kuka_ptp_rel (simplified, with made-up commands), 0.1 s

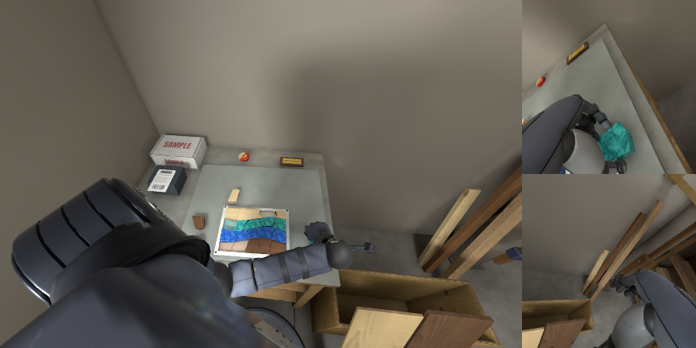R joints 52 73 -25 118 -109 90 -146, 487 -363 438, 0 0 -100, 100 0 0, 96, tips 15 -12 123, 21 106 124, 4 106 125, -13 107 122, -28 104 102. L joints 6 -1 -38 93 -34 -91 77, 449 71 34, 0 0 -100, -75 -66 0, 30, tips 15 -16 124, 15 -78 125, 6 -43 74, -10 -40 66, -22 -39 59. Torso joints 830. Head 40 50. Camera 109 49 737, 49 41 -77, 64 -77 0

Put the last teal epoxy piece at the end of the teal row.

L: PTP_REL {A1 0.02, A2 -0.03, A3 0.00, A4 -0.13, A5 -0.01, A6 0.08, A7 0.05}
L: GRIP(23.7)
L: SET_thumb({thumb_x 0.0, thumb_y -1.2, thumb_z 0.0})
